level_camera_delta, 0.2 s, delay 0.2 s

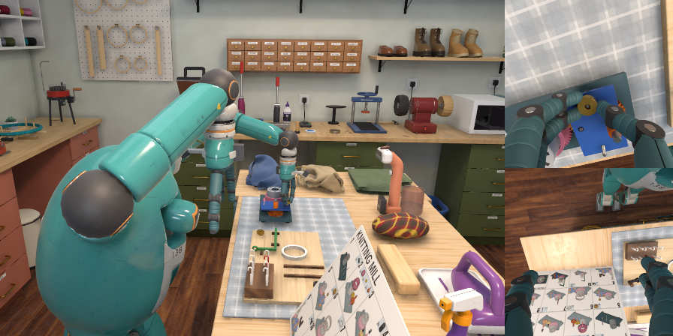R -59 322 742, 0 100 0, 9 0 100, 126, tips 0 -75 146, 12 74 147, -12 74 147. L 134 582 1425, 1 100 0, -37 0 -93, 15, tips 0 17 144, 12 -16 146, -12 -15 146. Base. Camera 1540, 0 30 95, 100 -1 0

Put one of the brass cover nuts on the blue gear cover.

R500501500 L499499500500602500486t500481491i500516494m500515494 B500500500
